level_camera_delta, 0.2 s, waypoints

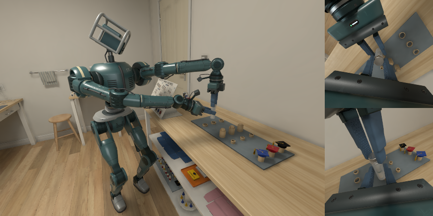R 265 314 762, 94 34 6, 6 2 -100, 28. L 271 267 762, -1 100 -1, 59 1 81, 26. Base. Camera 484, -2 34 94, 100 5 0

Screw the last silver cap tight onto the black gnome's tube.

R500500500500500500490 L500500500500500500490
